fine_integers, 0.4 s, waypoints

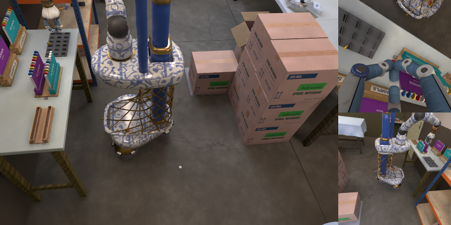R 412 -119 970, -2 10 -100, -3 99 10, 0, tips 0 -10 145, 6 3 145, -7 3 146. Base. Camera -30 1180 1915, -11 -58 -80, -99 11 6
41204,-11928,97040,418,-31227,-1518,27,0,-985,14528,648,313,14515,-676,288,14558,0,0,0

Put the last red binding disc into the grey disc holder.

45497,-18305,90269,1774,-31179,-2484,1402,100,1400,12859,-637,-1391,13307,432,-1499,13359,17,-1,0
